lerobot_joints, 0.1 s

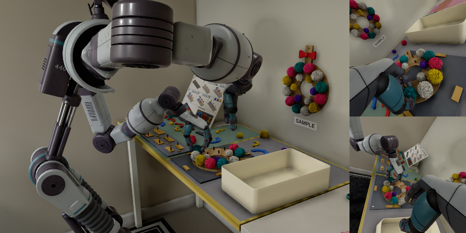R joints 65 104 -53 132 116 -45 -41, 440 -381 260, 0 0 -100, 50 86 0, 49, tips 21 23 153, 33 93 154, 9 93 154. L joints 32 13 -45 131 4 -93 20, 468 -86 59, -1 1 -100, -87 50 1, 28, tips 21 -34 153, 34 -82 155, 9 -84 155. Torso joints 480. Base. Camera -213 -1273 620, 42 86 -29, 89 -45 -5
{"right_j1.pos": 65.1, "right_j2.pos": 104.3, "right_j3.pos": -52.5, "right_j4.pos": 131.8, "right_j5.pos": 116.2, "right_j6.pos": -45.2, "right_j7.pos": -41.3, "right_grip.pos": 42, "right_thumb_x.pos": 21.3, "right_thumb_y.pos": 23.3, "right_thumb_z.pos": 152.8, "right_index_x.pos": 33.2, "right_index_y.pos": 93.1, "right_index_z.pos": 154.2, "right_middle_x.pos": 8.8, "right_middle_y.pos": 93.1, "right_middle_z.pos": 154.4, "left_j1.pos": 32.2, "left_j2.pos": 12.6, "left_j3.pos": -44.6, "left_j4.pos": 130.8, "left_j5.pos": 4.2, "left_j6.pos": -93.3, "left_j7.pos": 20.3, "left_grip.pos": 24, "left_thumb_x.pos": 21.1, "left_thumb_y.pos": -34.1, "left_thumb_z.pos": 153.5, "left_index_x.pos": 34.1, "left_index_y.pos": -82.1, "left_index_z.pos": 154.8, "left_middle_x.pos": 8.6, "left_middle_y.pos": -83.7, "left_middle_z.pos": 155.0, "t1.pos": 480.2, "forward.pos": 0.0, "left.pos": 0.0, "turn_left.pos": 0.0}

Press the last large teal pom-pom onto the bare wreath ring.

{"right_j1.pos": 65.1, "right_j2.pos": 104.3, "right_j3.pos": -52.5, "right_j4.pos": 131.8, "right_j5.pos": 116.2, "right_j6.pos": -45.2, "right_j7.pos": -41.3, "right_grip.pos": 41, "right_thumb_x.pos": 21.8, "right_thumb_y.pos": 23.7, "right_thumb_z.pos": 152.8, "right_index_x.pos": 33.2, "right_index_y.pos": 92.4, "right_index_z.pos": 154.2, "right_middle_x.pos": 8.8, "right_middle_y.pos": 92.3, "right_middle_z.pos": 154.4, "left_j1.pos": 31.8, "left_j2.pos": 12.7, "left_j3.pos": -44.8, "left_j4.pos": 130.5, "left_j5.pos": 3.9, "left_j6.pos": -92.5, "left_j7.pos": 20.3, "left_grip.pos": 11, "left_thumb_x.pos": 23.1, "left_thumb_y.pos": -57.6, "left_thumb_z.pos": 146.3, "left_index_x.pos": 32.5, "left_index_y.pos": -71.0, "left_index_z.pos": 151.4, "left_middle_x.pos": 8.2, "left_middle_y.pos": -71.2, "left_middle_z.pos": 150.6, "t1.pos": 480.2, "forward.pos": 0.2, "left.pos": 0.1, "turn_left.pos": 0.0}
